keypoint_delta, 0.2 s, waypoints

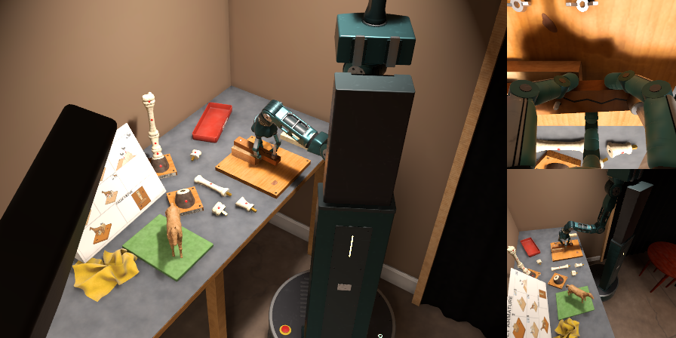R 40 1376 1727, 0 100 0, 42 0 -91, 42, tips 0 -27 152, 23 13 151, -30 17 153. Base. Camera 2252, 0 65 76, 100 0 0

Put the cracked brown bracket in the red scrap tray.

R500500500507499486494499514t500507497i492495496m516491494 B500500500
